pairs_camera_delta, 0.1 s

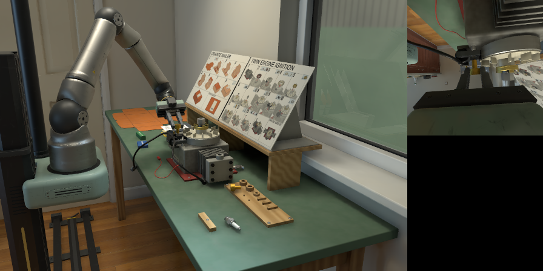R -101 -40 1415, 32 71 -63, 93 -11 35, 24. Base. Camera 539, 0 -96 -29

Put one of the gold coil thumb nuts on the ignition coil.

position x=+0 y=+6 z=+2 grip=-12 | base forward=+0 left=+0 turn_left=+0.0
